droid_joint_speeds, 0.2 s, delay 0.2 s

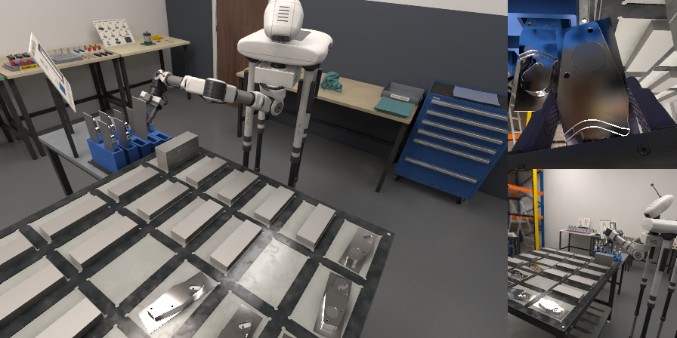R joints 27 112 98 90 112 94 63, 558 -556 195, 70 -14 -70, 5 99 -15, 68. Torso joints 676. Base. Camera 1590 329 820, -78 -23 -58, -32 94 6

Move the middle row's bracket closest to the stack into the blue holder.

[0.32, -0.12, 0.13, -0.37, 0.03, -0.12, 0.41, 0.47, 0.000, 0.000, 0.000, 0.00]
